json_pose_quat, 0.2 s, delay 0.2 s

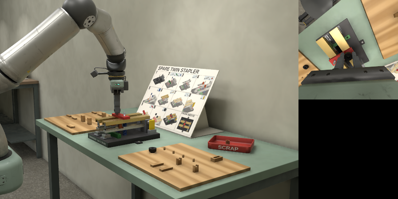R 565 140 114, 0 0 -100, 44 90 0, 24. Base. Camera -118 -1070 373, 56 81 -16, 82 -57 0
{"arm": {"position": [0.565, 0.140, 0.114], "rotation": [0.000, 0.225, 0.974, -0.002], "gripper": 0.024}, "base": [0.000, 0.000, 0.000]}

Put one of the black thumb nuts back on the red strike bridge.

{"arm": {"position": [0.565, 0.140, 0.113], "rotation": [0.002, 0.648, 0.762, -0.001], "gripper": 0.000}}
